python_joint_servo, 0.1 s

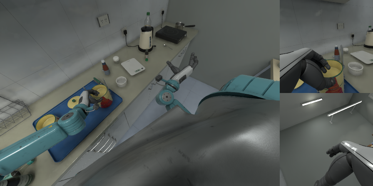R joints -22 14 -4 135 88 79 -34, 311 -437 1202, 81 -58 6, -55 -74 39, 96, tips 15 -12 123, 21 106 124, 4 106 125. L joints 58 33 -92 112 -7 -56 123, 467 -3 1029, 27 -59 -77, -96 -12 -24, 26, tips 16 -26 124, 21 -67 125, 4 -67 125. Torso joints 452. Base. Head -34 56. Camera 88 -40 1497, 47 -31 -83, -56 -83 0
right.servo_j([-0.382, 0.241, -0.076, 2.355, 1.529, 1.385, -0.589])
right.gripper.move(0.096)
right.move_thumb(0.015, -0.012, 0.123)
right.move_index(0.021, 0.106, 0.124)
right.move_middle(0.004, 0.106, 0.125)
left.servo_j([1.005, 0.568, -1.609, 1.951, -0.122, -0.982, 2.142])
left.gripper.move(0.026)
left.move_thumb(0.016, -0.026, 0.124)
left.move_index(0.021, -0.067, 0.125)
left.move_middle(0.004, -0.067, 0.125)
torso.move(0.452)
base.move(0.000, 0.000, 0.000)
head.move(-0.594, 0.974)

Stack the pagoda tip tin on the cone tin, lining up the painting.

right.servo_j([-0.381, 0.241, -0.076, 2.355, 1.530, 1.385, -0.589])
left.servo_j([0.949, 0.566, -1.568, 2.003, -0.152, -1.170, 2.187])
base.move(0.000, 0.000, 0.001)
